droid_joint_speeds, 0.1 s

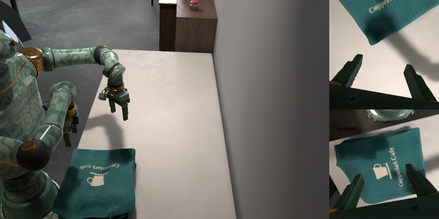R joints 99 11 -86 115 -126 121 54, 327 -4 278, 1 -8 -100, -16 98 -8, 75. L joints 86 40 -69 106 130 -126 -15, 470 169 286, 6 -8 -100, -83 54 -9, 75. Torso joints 367. Base. Camera 857 -807 1168, -15 76 -64, 98 21 2

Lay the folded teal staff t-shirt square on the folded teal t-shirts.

[0.12, 0.41, 0.11, 0.25, 0.13, 0.03, -0.15, 0.26, 0.37, 0.05, -0.24, 0.06, 0.28, 0.04, 0.71, 0.26, 0.000, 0.000, 0.000, 0.00]
